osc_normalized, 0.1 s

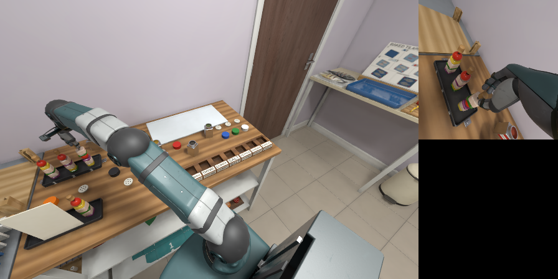R 776 240 1014, 0 0 -100, 95 30 0, 22, tips 15 28 124, 24 65 126, 7 65 125. Base. Head -42 44. Camera 1 118 1521, 54 -48 -69, -67 -74 0

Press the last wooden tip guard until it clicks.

[0.004, -0.002, 0.034, 0.000, 0.000, 0.000, 0.73, 0.000, 0.015, 0.000, 0.000, -0.019, -0.003, -0.001, -0.013, 0.000, 0.000, 0.000, 0.000, 0.000, 0.000]
